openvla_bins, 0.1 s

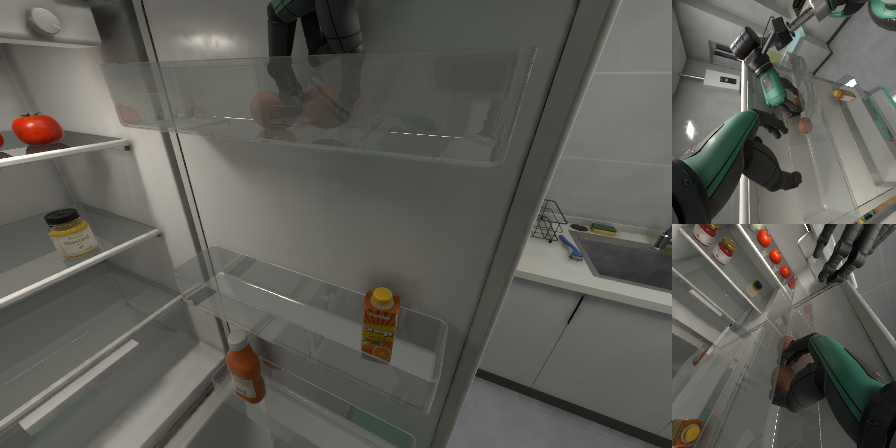R -18 -126 283, 4 69 73, -85 -36 38, 39, tips 15 18 124, 24 70 125, 6 74 126, -10 42 57, -22 41 51. L -190 -232 230, 7 51 86, -99 -6 12, 64, tips 15 -8 124, 23 -86 126, 6 -86 126, -10 -40 66, -22 -39 59. Base. Head 0 28. Camera 1533, 0 -88 -47

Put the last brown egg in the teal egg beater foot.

128 121 124 128 128 128 63 128 128 128 128 128 128 128 128 128 128 128 128 128 128 128 128 128 128 128 128 128 170 128 128 128 128 128 128 128 128 128 128 128 128 128 128 128 128 128 128 128 128
